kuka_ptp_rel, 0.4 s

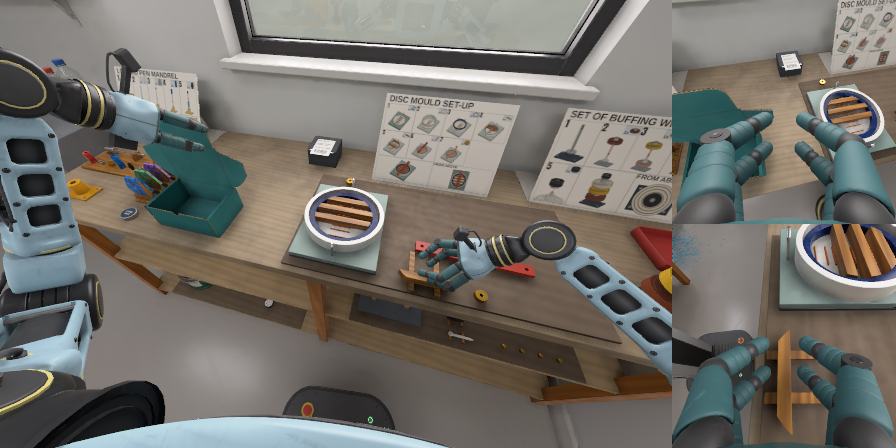R joints 17 63 -25 115 98 -68 37, 423 -176 86, 9 68 -73, 99 -13 0, 30, tips 19 -23 131, 19 23 131, -19 23 131, -19 -23 131. L joints 36 47 12 115 65 -100 90, 521 350 333, 72 -26 -64, -35 -94 0, 24, tips 19 20 131, 19 -20 131, -19 -20 131, -19 20 131. Torso joints 680. Base. Camera 130 10 557, 65 8 -76, 12 -99 0

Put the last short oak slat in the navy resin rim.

R: PTP_REL {A1 -1.80, A2 -1.17, A3 -1.31, A4 -1.76, A5 -1.52, A6 1.84, A7 -2.43}
R: GRIP(29.5)
L: GRIP(23.5)
